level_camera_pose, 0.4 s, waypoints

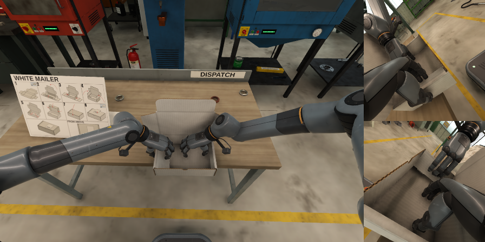R 57 647 354, -1 100 1, -100 -1 2, 66, tips 17 4 123, 27 85 125, 6 88 124, -16 88 121. L -92 612 326, -3 100 2, -100 -3 0, 36, tips 16 -21 123, 26 -72 124, 6 -75 124, -15 -71 121. Base. Head 0 50. Camera 1465, 0 76 65, 100 0 0
R514662339499600501400499502066t500500500i500500500m500500500r500500500 L477653332497600502400497500036t500500500i500500500m500500500r500500500 B500500500 E500500

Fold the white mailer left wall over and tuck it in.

R515665339500600501400500502064t499503500i500503500 L475658332487599501401487500005t503472492i499516496m500510498r500502500
